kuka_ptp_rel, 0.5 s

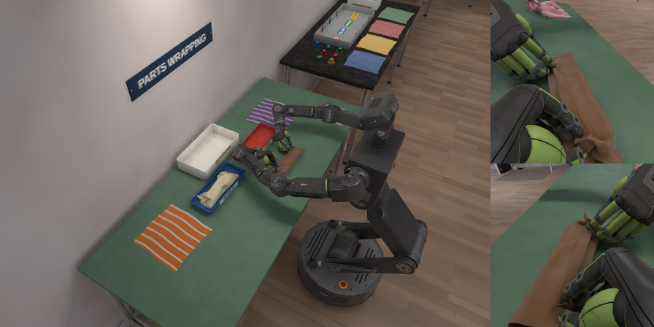R joints 70 19 -66 47 117 -104 -45, 466 -103 33, -68 1 -74, 1 100 0, 9, tips 15 35 124, 21 57 127, 4 62 125, -14 60 123, -29 63 111. L joints 69 15 -63 44 114 -104 -44, 465 74 34, -69 1 -73, 1 100 0, 10, tips 16 -35 124, 22 -58 126, 4 -61 125, -14 -62 123, -29 -62 111. Torso joints 342. Base. Camera -76 1225 1407, 37 -58 -73, -85 -52 -1

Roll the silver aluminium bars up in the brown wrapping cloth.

R: PTP_REL {A1 0.06, A2 0.49, A3 0.18, A4 -0.26, A5 -0.08, A6 -0.58, A7 -0.49}
R: GRIP(37.4)
R: SET_thumb({thumb_x -0.2, thumb_y -1.7, thumb_z -0.2})
R: SET_index({index_x -0.2, index_y 6.5, index_z -0.7})
R: SET_middle({middle_x 0.0, middle_y 5.6, middle_z -0.2})
R: SET_ring({ring_x 0.7, ring_y 4.9, ring_z -0.9})
R: SET_little({little_x 1.1, little_y 0.7, little_z -0.3})
L: PTP_REL {A1 0.22, A2 0.41, A3 0.17, A4 -0.55, A5 -0.06, A6 -0.71, A7 -0.61}
L: GRIP(39.9)
L: SET_thumb({thumb_x 0.4, thumb_y 1.9, thumb_z 0.0})
L: SET_index({index_x -0.6, index_y -6.1, index_z -1.1})
L: SET_middle({middle_x -0.5, middle_y -4.6, middle_z -0.8})
L: SET_ring({ring_x 0.2, ring_y -1.9, ring_z -0.3})
L: SET_little({little_x 0.8, little_y -4.7, little_z -0.8})
